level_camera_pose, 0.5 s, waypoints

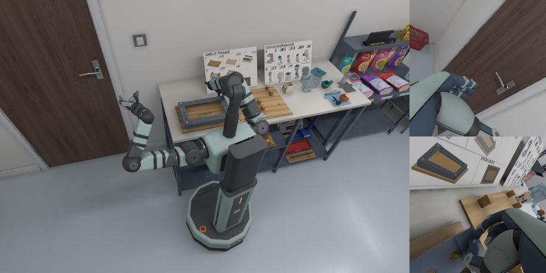R 174 1195 1358, 0 100 -1, 80 1 60, 2, tips 14 29 90, 17 50 93, 5 37 59, -8 34 53. L -371 900 1016, -9 5 100, 94 -34 10, 81, tips 13 10 103, 18 -89 104, 3 -89 105, -11 -90 102. Base. Camera 2081, 3 77 64, 100 -4 0
R543799590500600499580501560002t500500500i500500500m500500500r500500500 L407725504491505600594466510081t500500500i500500500m500500500r500500500 B500500500

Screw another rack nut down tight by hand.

R543799589500600499580501560007t503496500i498504499m500500499 L407725504491505600594467510081
